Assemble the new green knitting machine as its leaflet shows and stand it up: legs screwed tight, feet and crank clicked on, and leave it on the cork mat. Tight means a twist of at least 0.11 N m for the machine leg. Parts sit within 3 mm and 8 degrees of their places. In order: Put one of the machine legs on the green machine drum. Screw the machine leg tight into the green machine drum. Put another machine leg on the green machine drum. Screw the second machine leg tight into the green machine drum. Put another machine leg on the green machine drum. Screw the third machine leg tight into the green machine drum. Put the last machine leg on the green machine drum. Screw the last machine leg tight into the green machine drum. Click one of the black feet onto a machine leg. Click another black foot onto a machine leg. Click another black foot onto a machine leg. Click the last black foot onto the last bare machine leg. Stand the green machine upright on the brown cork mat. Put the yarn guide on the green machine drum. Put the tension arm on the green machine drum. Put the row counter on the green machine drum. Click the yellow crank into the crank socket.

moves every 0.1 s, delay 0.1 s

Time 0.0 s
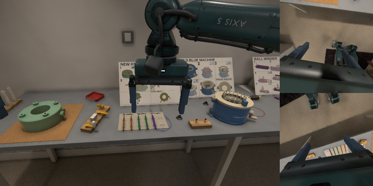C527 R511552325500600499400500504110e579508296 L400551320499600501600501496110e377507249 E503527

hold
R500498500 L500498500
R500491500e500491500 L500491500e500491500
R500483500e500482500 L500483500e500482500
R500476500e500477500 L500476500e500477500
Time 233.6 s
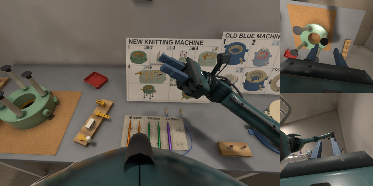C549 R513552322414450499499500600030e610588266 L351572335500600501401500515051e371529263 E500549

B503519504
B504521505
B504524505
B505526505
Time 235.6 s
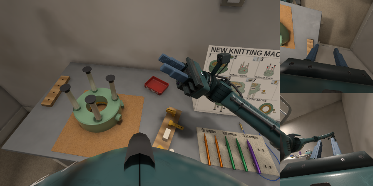C549 R512552322414450499499500600030e609588266 L351572334500600501401500515051e370529262 E500549

B506537508
B506535508
B506533507
B506531507
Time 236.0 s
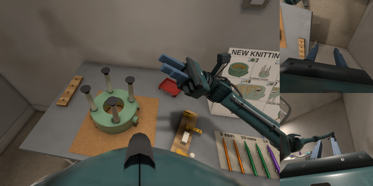C549 R513552322413450499499500600030e611588266 L351572335500600501401500515051e372529262 E500549

B506530506
B505527506
B504525505
B504521505
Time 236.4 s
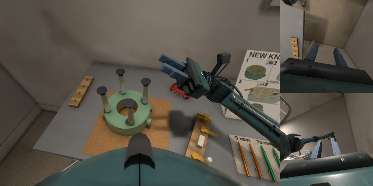C549 R513552322414450499499500600030e611588266 L351572335500600501401500515051e372529262 E500549

B503519504
B503516504
B502513503
B502510502
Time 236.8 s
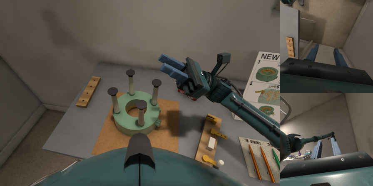C549 R513552322414450499499500600030e610588266 L351572335500600501401500515051e371529263 E500549

B502507501
B501504501
hold
hold
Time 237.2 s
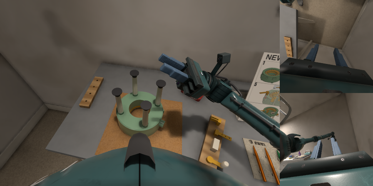C549 R513552322414450499499500600030e609588266 L351572334500600501401500515051e370529262 E500549

hold
hold
hold
hold
R510505502484493496503 L524505503498492494500
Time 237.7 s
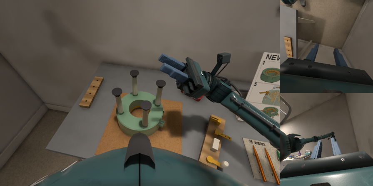C549 R513552322414450499499500600030e609588267 L351572335500600501401500515051e370529262 E500549

R520510504468486492506 L548510507496485487500
R525512506461484490500 L560511509495482485500
R524512506460485491503 L559510509494481485503
R523512506460487491500 L558511508492481485500
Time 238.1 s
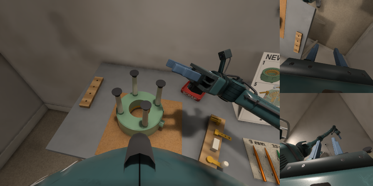C549 R520556324408460503484543589039e617579265 L370576338517599498402517494051e371530265 E500549

R522513505459488491503 L559511509491482485500
R520514506458490492500 L559510509491482485500e506501513
R517515506458491493503 L559510508490482485504
R513517507458493493500 L558509508489483486500
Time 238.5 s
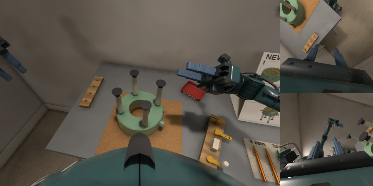C549 R529562326403475507481587545045e625565263 L394580341539592493413535466053e373532270 E500549

R510518508457495493503e506480500 L558510509488483486500
R506520508457497494500 L558509509487484486500
R503522508456498494503 L558509509486484486500
R500524509456499495500 L558509509485485486500
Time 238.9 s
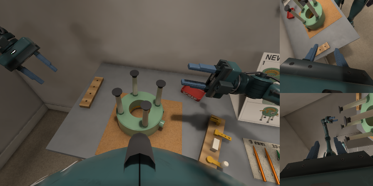C549 R533570329401490511489598483051e628558263 L419584345560579488432542440055e376534277 E500549

R498525510456501495503 L557509509484486487503
R494526510457503495500 L557508509484487487500
R492527511456505496503 L557508509483488487500
R490528511457507496500 L556508509482489487500
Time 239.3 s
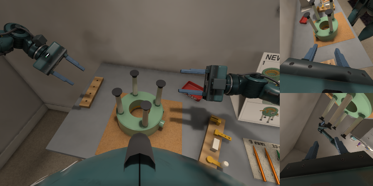C549 R532581334401506515494569428057e627556266 L444588349576563485454536419058e382540285 E500549

R490529511457508497503 L556508509482489488500
R490529510458509497500 L556508509481490488500e525517521
R490530509461510497500 L556508509481491488503
R489529507475507498500e491499517 L554509509480493488500
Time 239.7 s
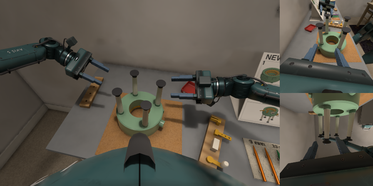C549 R527593338404522518485516402060e625555272 L467591353589543482472518406058e392547294 E500549

R490526504489503499500 L550512507481494488500
R494516502 L538519504488496492500
L524524500
L511516499
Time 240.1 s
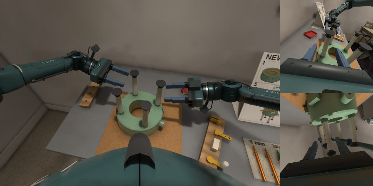C549 R524602339405526519481500402060e621556278 L486598356595526480480500402061e405557301 E500549

hold
hold
hold
R490507500500501500494 L510506498500500500493
R480514499500501500487 L520511495500500500487
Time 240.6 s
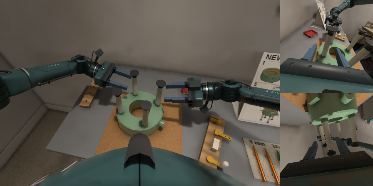C549 R524602339405526519481500402060e621556278 L488600356595526481480500402061e407560302 E500549

R477516499 L524513494
R480512501500500500480 L521510495500500501489
R482508502 L518508495
R484505502 L516505496
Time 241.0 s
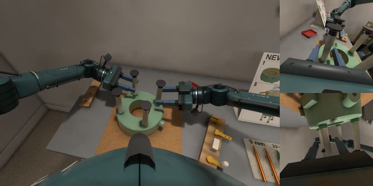C549 R516608339405526519480500402051e617561282 L496605354595526481480500402041e411563303 E500549

R491503502 L509503498
hold
R500500500 L500500500
R500500499500500500460 L500500500500500500460
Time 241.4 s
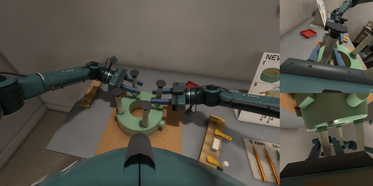C549 R511609340405526519480500402040e614563284 L501606353595526481480500402041e413564304 E500549

L500500500
hold
hold
hold
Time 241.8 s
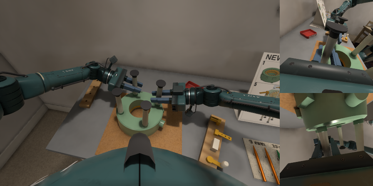C549 R511609340405526519480500402022e614563284 L501606353595526481480500402022e413564304 E500549

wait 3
R500497500 L500497500
R500492500 L500492500
R500485500 L500485501
R500480499501500501500 L500480500501500499500
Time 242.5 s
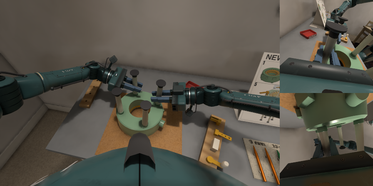C549 R511608340406526519480500402020e615562284 L501605352595526481480500402021e413563303 E500549

R499478499503499501500 L499478500503500499500
R499478499506499500500 L499477500505499498500
R499480498508499501500 L499477499507500497500
R499482497510500501500 L499479498509500496500
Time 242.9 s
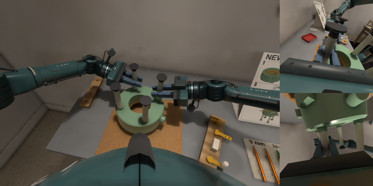C549 R511600340406526521480505402020e616558284 L500597352595526482480505402021e409559303 E500549

R499483497512500501500 L499480498510500495500
R499484496514499500500 L499479497512500494500
R498485495516499500500 L498479495515501493500
R498485494519499500500 L498478494517501492500
